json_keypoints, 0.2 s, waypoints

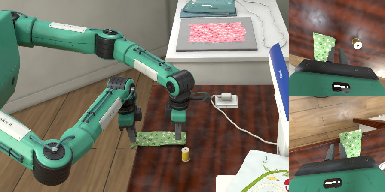R 573 -7 56, 9 15 -98, -1 99 15, 16. L 728 4 62, -7 11 -99, 4 -99 -11, 16. Camera 848 -1394 949, -14 88 -46, 99 12 -7
{"right": {"points": [562.2, -24.2, 174.5, 573.5, -24.4, 53.7, 573.1, 11.3, 59.0]}, "left": {"points": [736.8, -8.6, 181.2, 728.6, -13.5, 60.3, 727.3, 22.2, 64.2]}}

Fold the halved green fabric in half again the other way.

{"right": {"points": [575.4, -41.4, 210.3, 585.4, -59.6, 86.9, 585.1, 10.3, 96.8]}, "left": {"points": [688.7, 36.9, 210.9, 702.1, -6.1, 93.6, 684.1, 65.8, 88.7]}}
